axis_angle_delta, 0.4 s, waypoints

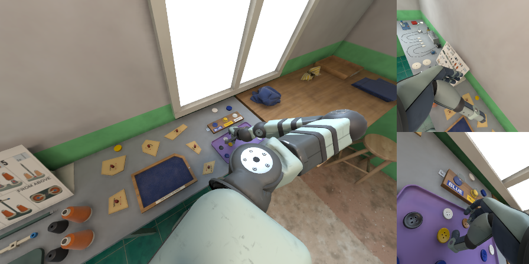R 231 -519 39, 0 0 -100, 73 -69 0, 26, tips 13 13 91, 13 66 91, 5 37 62, -8 34 55. L 467 124 626, 48 -68 -56, -56 -73 40, 81, tips 13 10 103, 18 -89 104, 3 -89 105, -11 -90 102. Base. Head -50 54. Camera 98 -57 706, 38 -45 -81, -77 -64 0

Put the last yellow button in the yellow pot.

right position: -1.8 1.7 -2.3; rotation: 0.20 0.22 -0.95 0.3; gripper: 2.6; thumb: 0.0 0.0 0.0; index: 0.0 0.0 0.0; middle: 0.0 0.0 0.0; ring: 0.0 0.0 0.0
left position: 0.0 -0.1 0.0; rotation: -0.53 -0.82 -0.23 0.1
base: 0.0 0.0 0.0
